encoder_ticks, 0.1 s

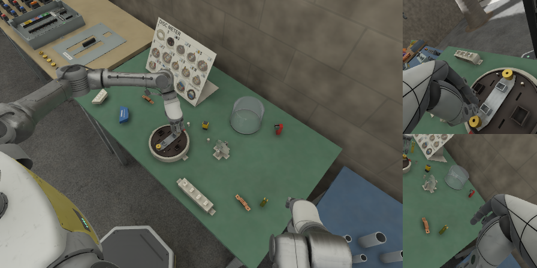R joints 33 106 -41 126 94 -37 7, 525 -439 312, 0 0 -100, 87 50 0, 54, tips 11 2 134, 16 99 135, 7 47 80, -11 43 71. L joints 54 44 -57 84 107 -74 -76, 609 150 98, -2 -5 -100, 42 90 -6, 0, tips 18 -45 133, 24 -58 135, 6 -61 134, -11 -60 131. Torso joints 869. Base. Camera 230 -372 1044, 39 36 -84, 68 -73 1
2418,3255,1581,3484,3120,1631,2126,54,11,2,134,16,99,135,7,47,80,-11,43,71,2666,2545,1397,3007,3269,1205,1189,0,18,-45,133,24,-58,135,6,-61,134,-11,-60,131,869,0,0,2048

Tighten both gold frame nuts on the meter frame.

2418,3253,1580,3482,3119,1631,2125,55,11,2,134,16,99,135,7,47,80,-11,43,70,2643,2576,1397,3081,3254,1239,1242,4,17,-40,134,25,-60,136,6,-61,134,-11,-61,131,870,0,0,2048
